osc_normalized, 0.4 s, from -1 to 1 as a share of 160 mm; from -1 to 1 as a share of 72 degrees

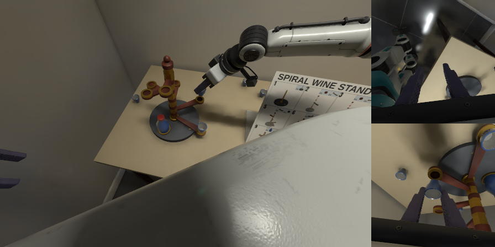R 503 -254 157, 48 21 -85, -40 91 0, 37. L 340 283 259, -1 -29 -96, 100 -3 0, 47. Base. Head -23 57. Camera 134 -27 545, 50 -21 -84, -39 -92 0

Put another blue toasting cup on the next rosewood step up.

[0.005, 0.005, -0.161, 0.000, 0.000, 0.007, 0.57, 0.000, 0.000, 0.000, 0.000, 0.000, 0.000, 0.27, 0.000, 0.000, 0.000, 0.000, 0.000]
